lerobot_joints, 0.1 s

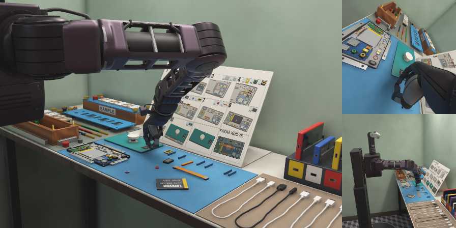R joints 93 25 -122 91 96 -28 -7, 497 -2 25, -4 -10 -99, 35 93 -11, 1, tips 15 29 91, 16 47 91, 6 38 54, -9 35 48, -18 35 44. Torso joints 641. Base. Camera -247 -711 387, 74 63 -24, 65 -76 3
{"j1.pos": 92.6, "j2.pos": 24.8, "j3.pos": -122.2, "j4.pos": 91.3, "j5.pos": 96.3, "j6.pos": -28.2, "j7.pos": -7.3, "grip.pos": 1, "thumb_x.pos": 14.9, "thumb_y.pos": 29.1, "thumb_z.pos": 90.6, "index_x.pos": 15.8, "index_y.pos": 47.4, "index_z.pos": 91.5, "middle_x.pos": 5.6, "middle_y.pos": 37.7, "middle_z.pos": 54.3, "ring_x.pos": -8.5, "ring_y.pos": 35.2, "ring_z.pos": 48.4, "little_x.pos": -18.1, "little_y.pos": 34.9, "little_z.pos": 43.9, "t1.pos": 641.0, "forward.pos": 0.0, "left.pos": 0.0, "turn_left.pos": 0.0}

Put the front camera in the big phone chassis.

{"j1.pos": 93.1, "j2.pos": 23.8, "j3.pos": -122.2, "j4.pos": 95.9, "j5.pos": 78.5, "j6.pos": -30.5, "j7.pos": 20.0, "grip.pos": 0, "thumb_x.pos": 15.7, "thumb_y.pos": 33.7, "thumb_z.pos": 88.2, "index_x.pos": 16.4, "index_y.pos": 43.5, "index_z.pos": 89.5, "middle_x.pos": 5.6, "middle_y.pos": 37.8, "middle_z.pos": 54.2, "ring_x.pos": -8.6, "ring_y.pos": 35.3, "ring_z.pos": 48.1, "little_x.pos": -17.9, "little_y.pos": 35.0, "little_z.pos": 44.0, "t1.pos": 641.3, "forward.pos": 0.0, "left.pos": 0.0, "turn_left.pos": 0.0}
